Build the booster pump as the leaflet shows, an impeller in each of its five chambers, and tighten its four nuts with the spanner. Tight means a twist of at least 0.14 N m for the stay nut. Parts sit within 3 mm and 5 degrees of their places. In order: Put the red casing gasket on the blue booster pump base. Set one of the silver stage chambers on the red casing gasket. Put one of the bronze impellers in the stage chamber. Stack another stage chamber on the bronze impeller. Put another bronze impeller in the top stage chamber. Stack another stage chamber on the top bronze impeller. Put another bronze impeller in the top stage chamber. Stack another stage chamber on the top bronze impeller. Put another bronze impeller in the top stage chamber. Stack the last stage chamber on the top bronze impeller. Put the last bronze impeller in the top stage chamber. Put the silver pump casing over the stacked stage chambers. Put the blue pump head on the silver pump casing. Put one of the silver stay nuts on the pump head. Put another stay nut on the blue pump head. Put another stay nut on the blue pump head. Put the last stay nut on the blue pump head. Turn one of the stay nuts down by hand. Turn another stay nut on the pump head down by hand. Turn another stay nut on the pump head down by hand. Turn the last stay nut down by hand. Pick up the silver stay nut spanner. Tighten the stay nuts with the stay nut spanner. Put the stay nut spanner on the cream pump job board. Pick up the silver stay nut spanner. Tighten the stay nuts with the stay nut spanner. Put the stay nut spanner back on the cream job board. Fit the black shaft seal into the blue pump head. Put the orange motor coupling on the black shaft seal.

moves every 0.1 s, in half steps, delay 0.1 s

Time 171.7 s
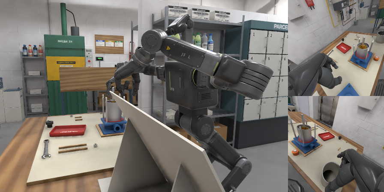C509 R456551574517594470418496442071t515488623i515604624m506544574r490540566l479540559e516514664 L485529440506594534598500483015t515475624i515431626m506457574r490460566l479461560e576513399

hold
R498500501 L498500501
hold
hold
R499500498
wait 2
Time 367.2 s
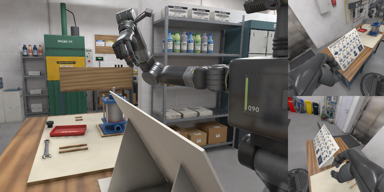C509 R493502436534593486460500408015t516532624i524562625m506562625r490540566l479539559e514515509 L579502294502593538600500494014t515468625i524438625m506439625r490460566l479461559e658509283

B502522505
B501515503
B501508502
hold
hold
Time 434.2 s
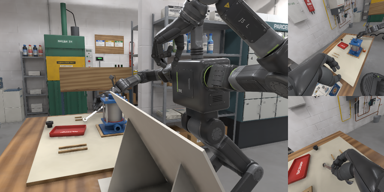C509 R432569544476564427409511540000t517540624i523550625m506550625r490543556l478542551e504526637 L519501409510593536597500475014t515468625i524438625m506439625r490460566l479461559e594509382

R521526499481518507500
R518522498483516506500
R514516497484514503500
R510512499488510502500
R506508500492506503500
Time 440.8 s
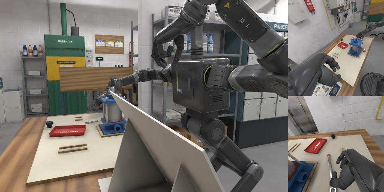C509 R439571544520573434403508479014t517526606i517566608m506544574r490540566l478539559e507524639 L519501409510593536597500475014t515468625i524438625m506439625r490460566l479461559e594509382

R497500491513460508500t500501499i500497499m500500499e472514482
R497500492512460509500t500501500i500499500m501500500
R498500494512460511500i500498500
R499500492510460511500i500501500m500500501
R501500491510460511500
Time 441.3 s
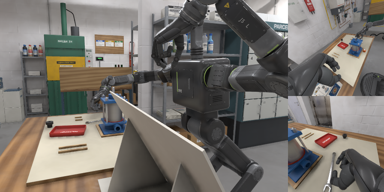C509 R439571543534581452415505448011t517528606i518565608m507543574r490540566l478539559e500528634 L518501409510593536597500475014t515468625i524438625m506439625r490460566l479461559e594509382

R499500492510460511500i500501500
R499500492509460514500
R499500492507460514500
R502500493507462514500
R502500493507462514500
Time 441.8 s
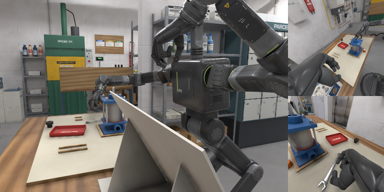C509 R439572541539587471436502423011t517528606i518566608m506543575r490540566l478539559e493532628 L518501409510593536597500475014t515468625i524438625m506439625r490460566l479461559e594509382

R502500493505460513500
R502500493503460514500
R502500493503460514500e479504476
R504500492502460516500
R502500493502460516500
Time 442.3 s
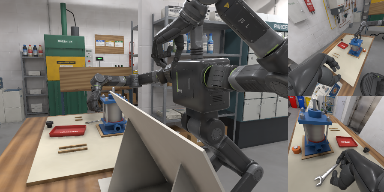C509 R440573540535593486465499406011t517528606i518566608m506543575r490540566l478539559e487534622 L518501409510593536597500475014t515468625i524438625m506439625r490460566l479461559e594509382

R504500492499460515500
R502500495499462515500
R502500495499462515500
R502500495496460514500
R504500494496460514500
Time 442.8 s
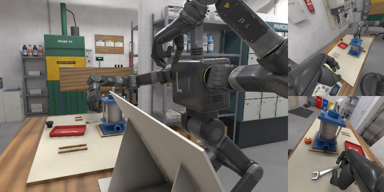C509 R440573539525597496498496400011t517528606i518566608m506543575r490540566l478539559e483536616 L518501409510593536597500475014t515468625i524438625m506439625r490460566l479461559e594509382

R504502494495460515500
R505500496495460515500
R505500496494460513500e487498481
R502500495491462512500
R502502495491462512500
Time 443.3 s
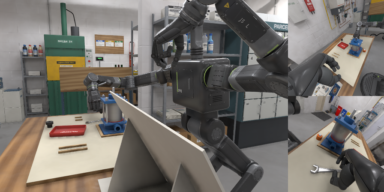C509 R440574538515599498532493406011t517528606i518566608m506543575r490540566l478539559e480537611 L518502409510593536597500475014t515468625i524438625m506439625r490460566l479461559e594509382

R502502495491462512500
R503500497491466510500
R503500497492472507500
R503500497494478506500
R503500497495480504500
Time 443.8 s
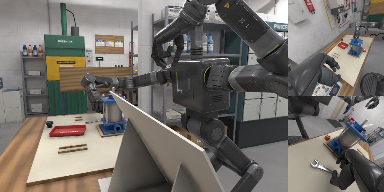C509 R440575536508599493558490419011t517528606i518566608m506543575r490540566l478539559e477538606 L518502409510593536597500475014t515468625i524438625m506439625r490460566l479461559e594509382

R502500499497488503500
hold
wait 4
R503498501
R503498503
hold
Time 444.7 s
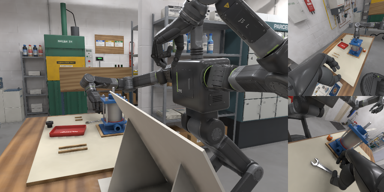C509 R440575535507599492564490424011t517528606i518566608m506543575r490540566l478539559e476538604 L518502409510593536597500475014t515468625i524438625m506439625r490460566l479461559e594509382

hold
hold
R501512502
R501526502
R500538500500502500500
R500538500
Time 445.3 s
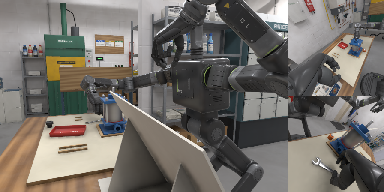C509 R440578536506599492564490424011t517528606i518566608m506543575r490540566l478539559e477539604 L518502409510593536597500475014t515468625i524438625m506439625r490460566l479461559e594509382

R501534502
R501526502
R503520501
R503514501
hold
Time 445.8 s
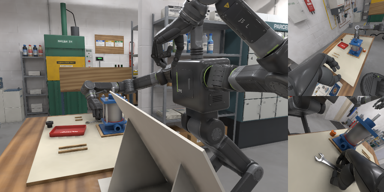C509 R440585536506599492563490423011t517528606i518566608m506543575r490540566l478539559e478542604 L518501409510593536597500475014t515468625i524438625m506439625r490460566l479461559e594509382

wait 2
Rt501504501i501495500
hold
Ri500495500
R502506499i500495500
Rt500502501i500495500
